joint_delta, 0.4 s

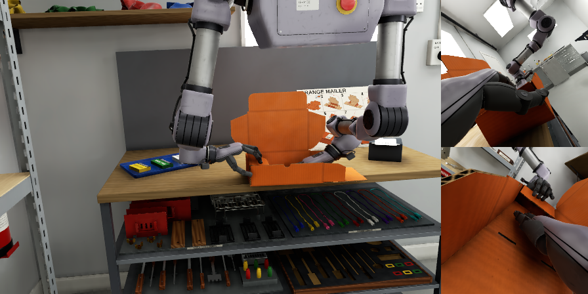R joints -12 -2 94 48 -84 -91, 284 -102 761, -3 23 -97, 8 97 23, 32, tips 55 104 74, 31 145 94, 5 158 96, -21 148 93, -44 122 85. L joints -12 13 93 96 -85 -98, 284 102 850, 3 -71 -71, -4 71 -71, 38, tips 77 -30 107, 24 -80 125, 5 -84 125, -14 -85 122, -39 -101 104. Torso joints 566. Base. Camera -893 311 1214, 97 -8 -23, -10 -99 -4

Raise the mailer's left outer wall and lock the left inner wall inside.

R505495473484516488488t500500500i500500501m500496505r501495506l500500500 L498501502501501499498t500499500i500503500m500500500r500500500l500498500 T499 B500500500
